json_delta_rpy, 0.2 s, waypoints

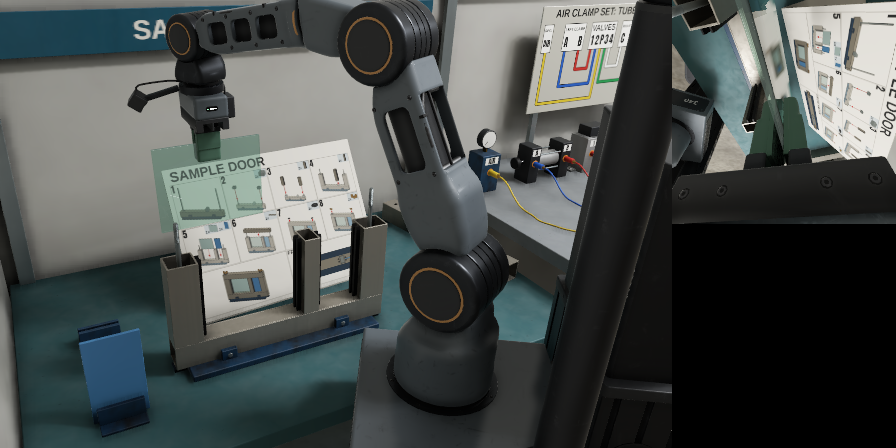R 461 -228 1107, -1 -2 -100, 56 -83 1, 5. Base. Camera 151 709 1453, 9 -89 -44, -99 -11 3

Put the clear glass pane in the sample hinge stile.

{"arm": {"position": {"x": -42.7, "y": 33.5, "z": 12.9}, "rotation": {"roll": -0.1, "pitch": 0.9, "yaw": 0.0}, "grip": 0.00}, "base": {"forward": 0.1, "left": 0.0, "turn_left": 0.0}}
